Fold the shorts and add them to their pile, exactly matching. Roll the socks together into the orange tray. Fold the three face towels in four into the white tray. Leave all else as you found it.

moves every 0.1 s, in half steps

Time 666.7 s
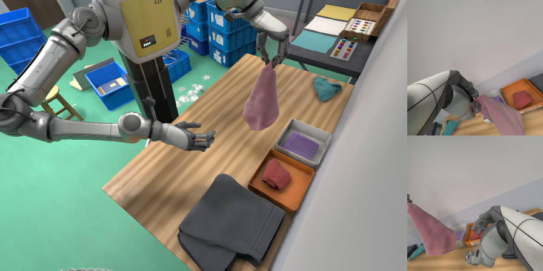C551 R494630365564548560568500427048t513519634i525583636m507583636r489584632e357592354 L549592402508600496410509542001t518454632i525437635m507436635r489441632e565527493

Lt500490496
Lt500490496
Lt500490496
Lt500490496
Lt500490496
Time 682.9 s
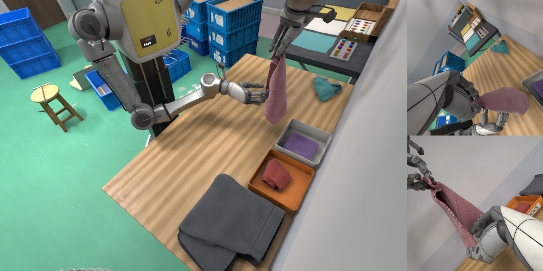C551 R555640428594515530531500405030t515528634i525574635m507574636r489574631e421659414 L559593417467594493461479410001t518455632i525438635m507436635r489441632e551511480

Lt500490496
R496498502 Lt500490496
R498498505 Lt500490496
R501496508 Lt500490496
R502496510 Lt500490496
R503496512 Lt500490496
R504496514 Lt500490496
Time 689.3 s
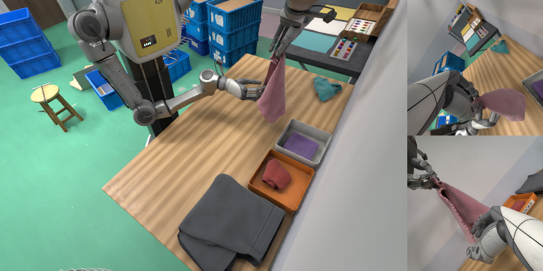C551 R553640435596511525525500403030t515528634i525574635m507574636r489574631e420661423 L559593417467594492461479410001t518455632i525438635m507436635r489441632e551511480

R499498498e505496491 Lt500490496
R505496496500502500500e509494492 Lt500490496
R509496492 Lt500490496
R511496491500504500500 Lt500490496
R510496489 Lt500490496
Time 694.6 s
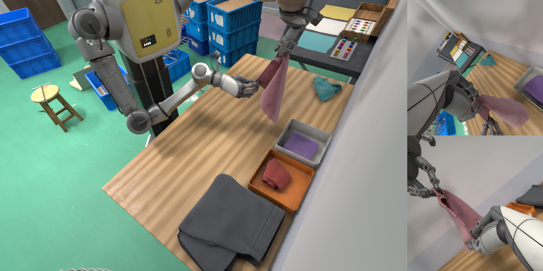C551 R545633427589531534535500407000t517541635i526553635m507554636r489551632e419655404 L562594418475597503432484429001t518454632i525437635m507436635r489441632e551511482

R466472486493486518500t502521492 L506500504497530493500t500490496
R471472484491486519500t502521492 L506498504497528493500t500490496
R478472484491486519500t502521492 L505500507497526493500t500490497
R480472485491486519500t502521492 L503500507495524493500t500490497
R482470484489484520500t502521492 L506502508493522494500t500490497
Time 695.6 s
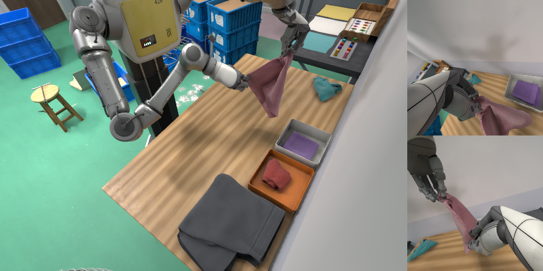C551 R534621419561565545560500420000t517541635i527553635m506553636r489551632e424629372 L567595421487599504406489468001t518454632i525437635m507437635r489442632e555509494

R487468484485480520500t502521492 L504504509493522494500t500490496
R486468482485482520500t502521492 L503502507494522496500t500490496
R486466482484482518500t502521492 L503502507494522496500t500490496
R486468482483482516500t502521493 L501502506494522496500t500490496
R486468482481482517500t502521493 L499502507492522497500t500490496
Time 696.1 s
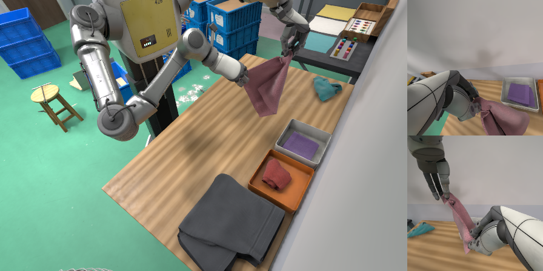C551 R530614415541580543572500431000t517541635i527553635m506553636r489551632e426611361 L569596422492600501401492488001t518454632i525437636m507437635r489442632e558511502

R488468481480482515500t502521492 L497504503492522497500t500490496
R489468479478484514500t502520492 L496504502492522497500t500490496
R490466476478482514500t502520492 L495504498491524495500t500490496
R492464475478482514500t502520493 L492504497489524496500t500490496
R493464475477482512500t502520493 L491504495490526498500t500490496e510512524
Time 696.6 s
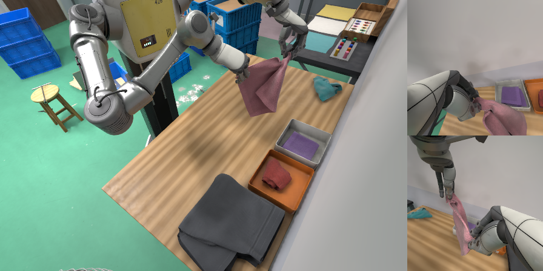C551 R527606408523592532583499444000t517541635i527554635m506553636r489551632e428593355 L568598422495600495400496509001t518454632i525437636m507437635r489442632e561514509

R494464472475482513500t502520493 L491504493488526498500t500490496
R496464471475480513500t502520492 L490504491487524499500t500490496
R496466471477480512500t502520492e506432493 L488506492487524499500t500490496
R498468470477482512500t502520492 L490506491487524499500t500492497i499509497r500499500
R496470471477482512500t502520493 L489506490487524501500t499499500i500505499m500502500r500498500
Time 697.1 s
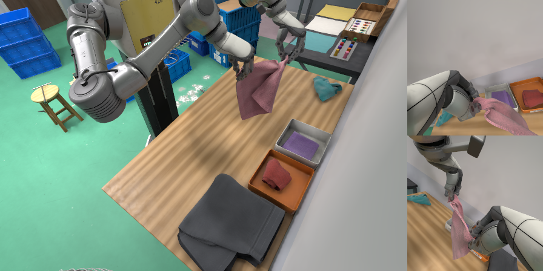C551 R526598400509599514591498459000t517541635i527553635m506553636r489551632e430576352 L566600419494599486405499531001t518454632i525437636m507437634r489441632e564518516

R495474474479482511500t502520493 L490506491488522503500t498509502i500498500m500497501r500492500
R495476474479482511500t502520493 L490504491488522503500t498510502i500497500r500494500
R495478474481484511500t502520493 L490504491489522505500t498510501m500497500r500495500
R494480476480486509500t502520493 L489506490488520507500t499506501i500497500m500498500r500498500
R492482477479486507500t502520493 L491506489486518508500t500503500m500498500r500497500
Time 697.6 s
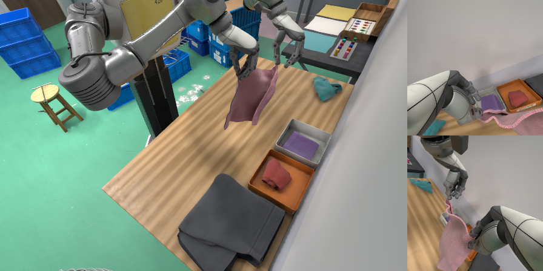C551 R525592392498600496596501473000t517541635i527554635m506553636r489551632e430566352 L564601416487597478413500549016t516466634i525434636m507434635r489434632e567523523

R493484479480484504500t502520493 L490506487486518508500
R493486479480484504500t502520493 L490504487487518510500t500502500i500498500m500497500r500497500
R493488479479486502500t502520492 L488506488487518510500i500498500
R493488479481488502500t502520492 L490506487485516511500t500503500i500497500m500497500r500497500
R492488482481486502500t502520493 L491508489485516511500
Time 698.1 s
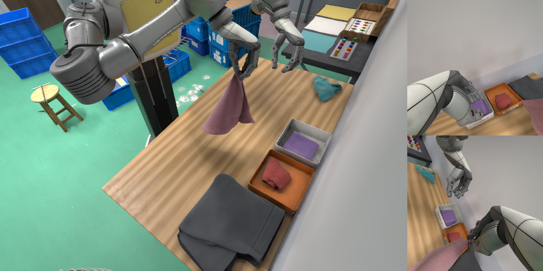C551 R524589386496597477599500486000t517541635i527553635m506553636r489551632e429561352 L561603412475592470422500563022t515469635i525430636m507430635r489430632e569530528

R493490483481488502500t502520493 L492508492486516513500t500502500i500498500m500498500r500497500
R491492484483488501500t502520493 L494508496486516513500t499505500i500495500m500495500r500495500
R491492484485490500500t502520493 L497510499486516513500t499508500i500492500m500492500r500492500
R491494484485490500500t502520493 L501514502484516513500t498510500i500490500m500490500r500490500
R491494484483490501500t502520493 L504520505485516515500t499508500i500492500m500492500r500492500
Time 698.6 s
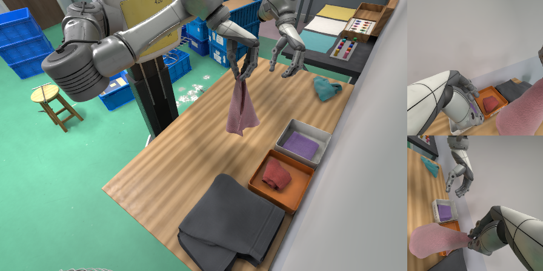C551 R523587381499593463600500496000t517541635i527554635m506553636r489551632e427558351 L561606410461584463432500573039t514477634i525421636m507421635r488420632e571536532

R491496484485490500500t502520492 L507524506486516517500
R491496484485490500500t502520492 L508524508486518519500
R489496485485492500500t502520492 L506526508486518519500
R490496487487492499500t502520493 L506526508486516519500
R491496489489492500500t502520493 L506524508488514518500
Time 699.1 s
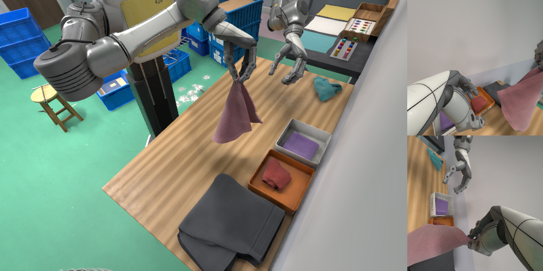C551 R522586376502587450600500504000t517541635i527554635m506553636r489551632e423557350 L562612412442572461444500583048t513482634i525417636m507417635r488416632e573542534

R492496491491494500500t502520493 L505520507491510515500
R492496492491496500500t502520493 L503516503494508511500
R494498496t502520493 L501510502496506506500e504512485
Rt502520493 L499502503e503510492
Rt502520493 L497500503498500501500e502506495
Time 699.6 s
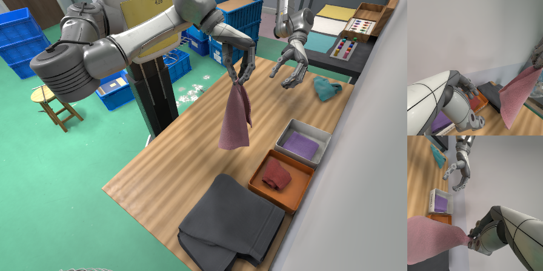C551 R521586374504584445600501508000t517542635i527554636m506553636r489551632e422557350 L563616413433564462450500587048t513482634i525417636m507417635r488416632e573544532

Rt502520493 Le501500493
Rt502520493
Rt502520493
Rt502520493
Rt502520493
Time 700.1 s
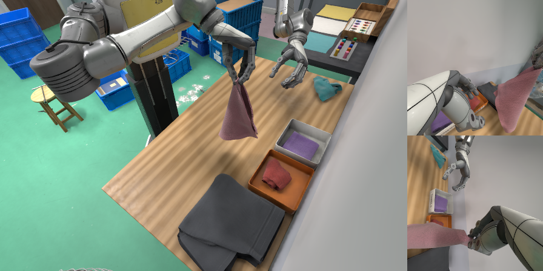C551 R521586374504584445600500508000t517542635i527554636m506553636r489551632e422557350 L563616413433564461450500587048t513482634i525417636m507417635r488416632e573544532

Rt502520493
Rt502520493
Rt502520493
Rt502520493
Rt502520493
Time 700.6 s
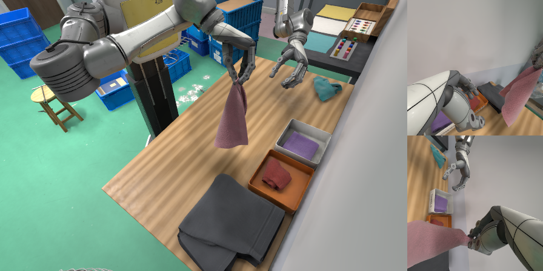C551 R521586374504584445600500508000t517542635i527554636m506553637r489551632e422557350 L563616413433564461450500587048t513482634i525417636m507417635r488416632e573544532

Rt502520493
Rt502520493
Rt502520493
Rt502520493
Rt502520493
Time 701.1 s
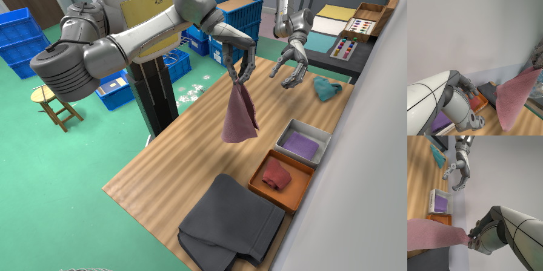C551 R521586374504584445600500508000t517542635i527554636m506554637r489551632e422557350 L563616413433564461450500587048t513482634i525417636m507417635r488416632e573544532

Rt502520493
Rt502520493
Rt502520493
Rt502520493
Rt502520493
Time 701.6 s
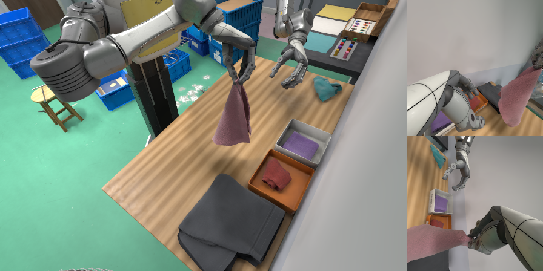C551 R521586374504584445600500508000t517542635i527554636m506554637r489551632e422557350 L563616413433564461450500587048t513482634i525417636m507417635r488416632e573544532

Rt502520493
Rt502520493
Rt502520493
Rt502520493
Rt502520493
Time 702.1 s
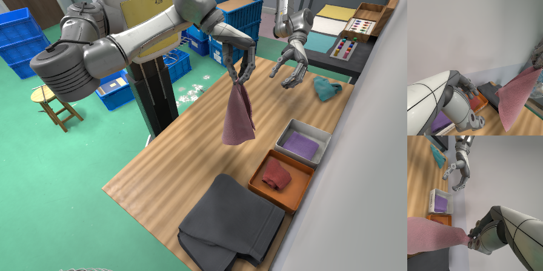C551 R521586374504584445600500508000t517542635i527554636m506554637r489551632e422557350 L563616413433564461450500587048t513482634i525417636m507417635r488416632e573544532

Rt502520493
Rt502520493
Rt502520493
Rt502520493
Rt502520493
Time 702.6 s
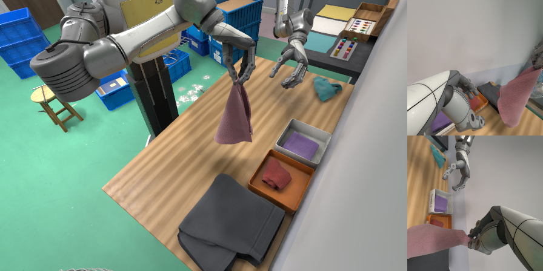C551 R521586374504584445600500508000t517542635i527554636m506554637r489551632e422557350 L563616413433564461450500587048t513482634i525417636m507417635r488416632e573544532

Rt502520493
Rt502520493
Rt502520493
Rt502520493
Rt502519493
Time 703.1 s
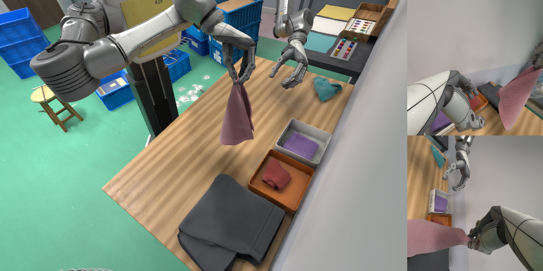C551 R521586374504584445600500508000t517542635i527554636m506554637r489551632e422557350 L563616413433564461450500587048t513482634i525417636m507417635r488416632e573544532

Rt502519493
Rt502520493
Rt502520493
Rt502519493
Rt502519493
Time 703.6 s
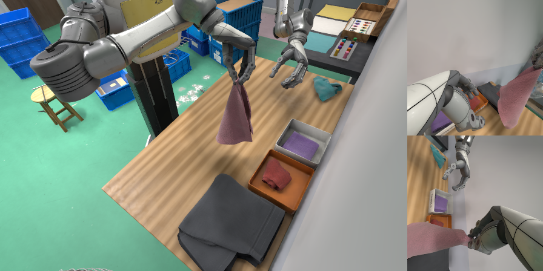C551 R521586374504584445600500508000t517542635i527554636m506554637r489551632e422557350 L563616413433564461450500587048t513482634i525417636m507417635r488416632e573544532

Rt502520493
Rt502520493
Rt502519493
Rt502519493
Rt502520493
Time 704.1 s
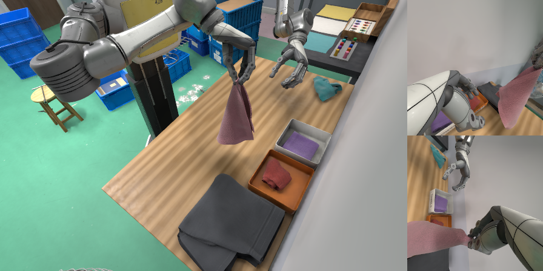C551 R521586374504584445600500508000t517542635i527554636m506554637r489551632e422557350 L563616413433564461450500587048t513482634i525417636m507417635r488416632e573544532

Rt502520493
Rt502519493
Rt502519493
Rt502520493
Rt502520493
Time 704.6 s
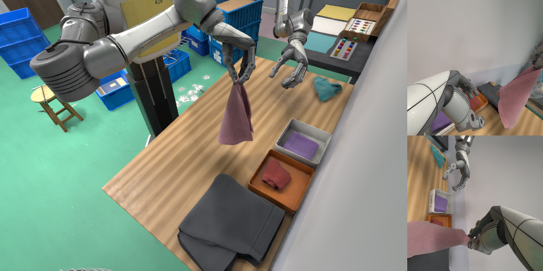C551 R521586374504584445600500508000t517542635i527554636m506554637r489551632e422557350 L563616413433564461450500587048t513482634i525417636m507417635r488416632e573544532

Rt502519493
Rt502519493
Rt502520493
Rt502520493
Rt502519493
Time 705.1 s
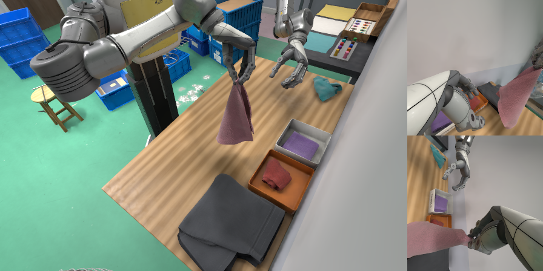C551 R521586374504584445600500508000t517542635i527554636m506554637r489551632e422557350 L563616413433564461450500587048t513482634i525417636m507417635r488416632e573544532

Rt502519493
Rt502520493
Rt502520493
Rt502519493
Rt502519493
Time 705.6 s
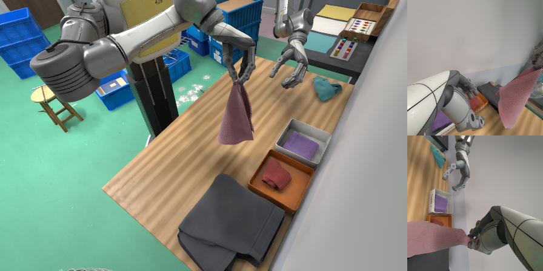C551 R521586374504584445600500508000t517542635i527554636m506554637r489551632e422557350 L563616413433564461450500587048t513482634i525417636m507417635r488416632e573544532

Rt502520493
Rt502520493
Rt502519493
Rt502519493
Rt502520493
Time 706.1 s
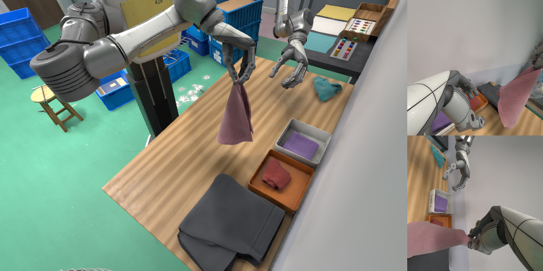C551 R521586374504584445600500508000t517542635i527554636m506554637r489551632e422557350 L563616413433564461450500587048t513482634i525417636m507417635r488416632e573544532

Rt502520493
Rt502519493
Rt502519493
Rt502520493
Rt502520493
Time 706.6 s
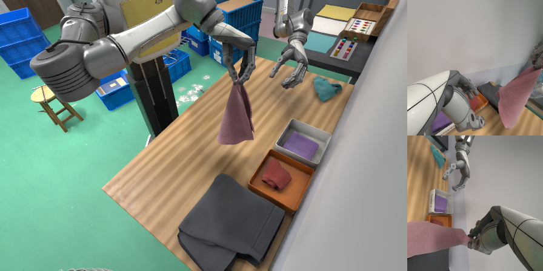C551 R521586374504584445600500508000t517542635i527554636m506554637r489551632e422557350 L563616413433564461450500587048t513482634i525417636m507417635r488416632e573544532

Rt502519493
Rt502519493
Rt502520493
Rt502520493
Rt502519493
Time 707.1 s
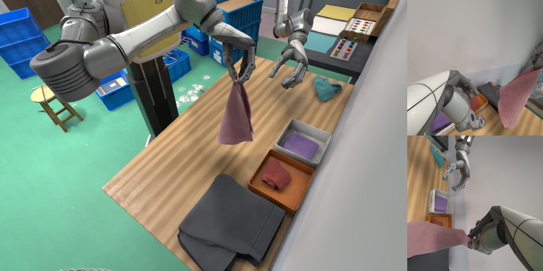C551 R521586374504584445600500508000t517542635i527554636m506554637r489551632e422557350 L563616413433564461450500587048t513482634i525417636m507417635r488416632e573544532

Rt502519493
Rt502520493 Lt500499500i500501500m500501500r500501500
R496498500499496498500t502520493 L497498497500502500500t500500499i500500499m499500500r500500499
R494498501499492498500t502519493 L498498494t500499500i500501500m500501500r500501500
R494498501501488497500t502519493 L497498493500504500500t500501500i500499500
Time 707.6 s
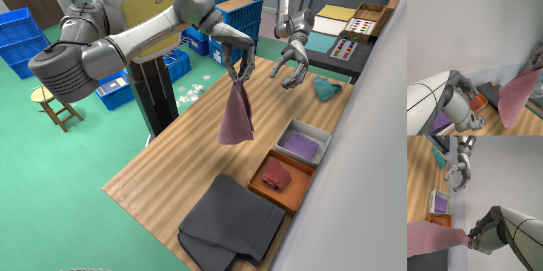C551 R521586374507583445599500512000t517542635i527554636m506554637r489551632e421557349 L564616413433563462451500587047t513481634i525417635m506417635r488417631e573543531

R494498501501486497500t502519493 L496500491500506500500t500500501i500500501
R494498502501484497500t502519493 L497500488501508502500t500500499
R494498501500482496500t502519493 L499500487501508502500t500499500i500501500
R494498501500480496500t502519493 L499500487499508503500
R492500501500480496500t502519493 L499502487498508501500
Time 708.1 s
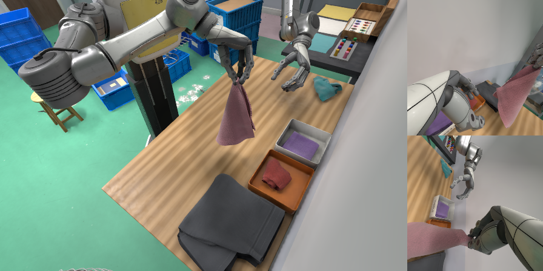C551 R521586375517583448596497527000t517542635i527554636m506554637r489551632e415560348 L564617410429562467457500590047t513481634i525418636m507418635r488417632e573541524

R492498501502478495500t502519493 L498502486498510501500
R492498501502476495500t502519493 L498500486501510502500m500501500r500501500e503506462
R492498501502474495500t502519493 L499500483501510502500e504512463
R492498501500474496500t502519493 L499502483499510503500t500499500i500501500
R492498501500474496500t502519493 L498502481499510503500
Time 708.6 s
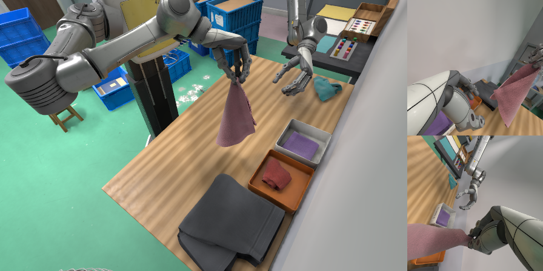C551 R520586375532583454588493547000t517542635i527554636m506554637r489551632e407562346 L564618406425561473466499594045t513480634i525418636m507418635r489418632e574542516

R494498501502474495500t502519493 L501502482499510503500e503518462
R494498501502474495500t502519493 L501502482499512503500e503522462
R494500501502472495500t502519493 L499504483499512503500i500501500r500501500e503524462
R492500501502472495500t502519493 L498500481499512503500t500499500m500501500e501522462
R492498501502472495500t502519493 L499502483499510503500m500501500e501524462
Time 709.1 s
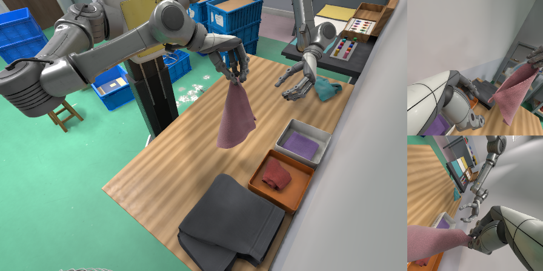C551 R520586376546582464573488567000t517542635i527554636m506554637r489551632e399563345 L565618401421559481476499597044t514480634i525419636m507419635r489419632e575546508

R492498501500474496500t502519493 L499502483499510503500e499520461
R494498501500474496500t502519493e485488500 L499502483499510503500t500499500r500501500
R494498501500476496500t502519493 L500500485498510501500
R496498502500476496500t502519493 L498500486498510501500i500501500e499526463
R494500502501476497500t502519493 L498502486499510503500m500501500
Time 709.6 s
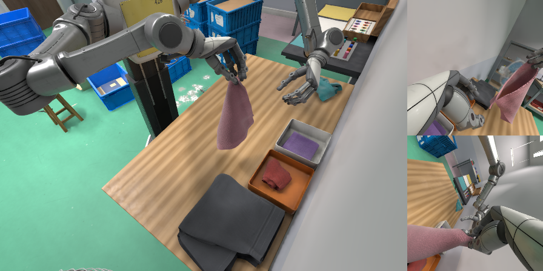C551 R519586376555580475558486580000t517542635i527554636m506554637r489551632e395561345 L565619397419557487484500599043t514479634i525420636m507419635r489419632e574550500

R496498502503478497500t502519493 L500502485501510502500t500499500m500501500
R496498500501480497500t502519493 L499502487500508500500
R496500500501480497500t502519493 L499500487498508501500r500501500e496526471
R494500502501482497500t502519493 L498500490499506503500e497526473
R494500502501486497500t502519493 L499500492499506503500t500499500i500501500e495522474
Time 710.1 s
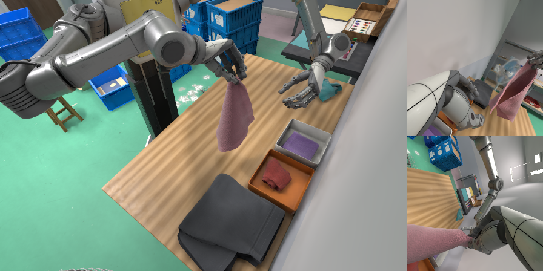C551 R519586376561578487540483590000t517542635i527554636m506554637r489551632e395563345 L565620393417556494492500600041t514478634i525421636m507420635r489420632e574555493

R496498502499488498500t502519493 L499500494m500501500e496518476
R496498502499490498500t502519493 L498500494500504500500
R497496503500492500500t502519493
Rt502519493 L497498499500502500500
R499498503t502519493
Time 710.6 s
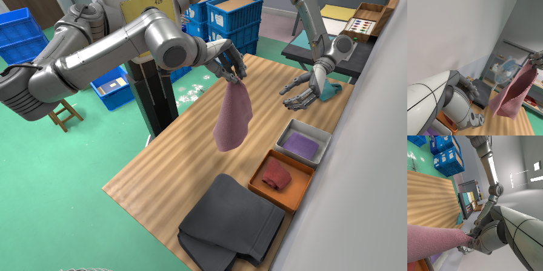C551 R519586377563578492534483592000t517542635i527554636m506554637r489551632e396565345 L566620392417555496495500600039t514477634i525421636m507421635r489420632e573556490

Rt502519493
Rt502519493 L497498503
Rt502519493
Rt502519493
Rt502519493
